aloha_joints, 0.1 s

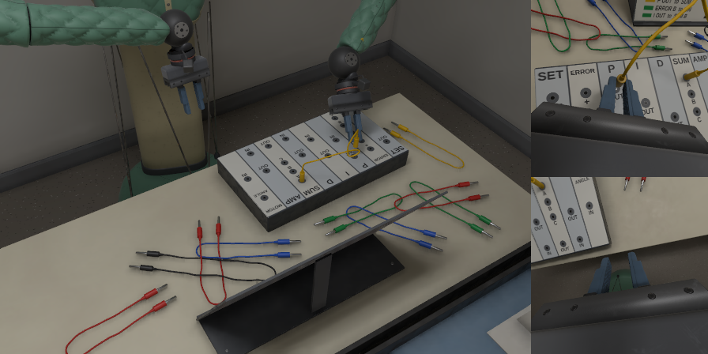R joints 97 24 -108 128 -114 74 -90, 566 74 1033, 30 10 -95, 33 -94 0, 29. L joints 97 84 -128 124 22 -40 77, 649 500 921, 70 0 -72, 1 -100 0, 13. Torso joints 771. Camera 1775 8 1938, -70 15 -70, 21 98 0
[1.688, 1.474, -2.242, 2.171, 0.376, -0.702, 1.343, 0.12, 1.691, 0.410, -1.877, 2.238, -1.984, 1.289, -1.567, 0.26, 0.771]

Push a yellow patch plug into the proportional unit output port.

[1.684, 1.476, -2.242, 2.171, 0.365, -0.699, 1.351, 0.00, 1.691, 0.410, -1.877, 2.239, -1.984, 1.289, -1.566, 0.26, 0.771]
